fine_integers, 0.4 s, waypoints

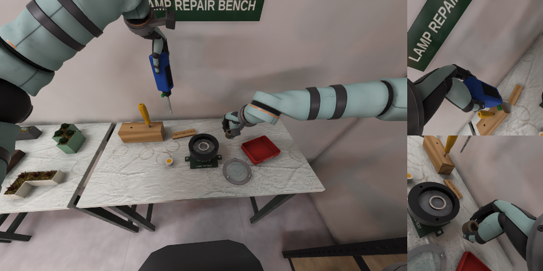R 501 -134 152, 0 0 -100, 93 36 0, 25, tips 12 19 105, 18 56 105, 3 57 105. L 594 79 359, -2 2 -100, -99 14 2, 36, tips 4 -13 103, 18 -59 105, 5 -64 105. Base. Head -4 40. Camera 151 -8 536, 66 -6 -74, -8 -100 1
50115,-13442,15227,-17821,-25851,-11,2478,1238,1917,10456,1790,5622,10518,313,5690,10544,59402,7935,35914,20588,-23725,-477,3580,418,-1317,10345,1838,-5938,10517,454,-6376,10528,0,0,0,-771,6996

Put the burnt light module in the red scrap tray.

51471,-27189,14053,-20577,-23705,25,968,1436,3507,10063,1745,4769,10323,379,5020,10325,59380,7964,36025,20596,-23725,-499,2063,1157,-4529,9435,1727,-3870,9839,433,-5088,10131,2,11,1,-753,6994
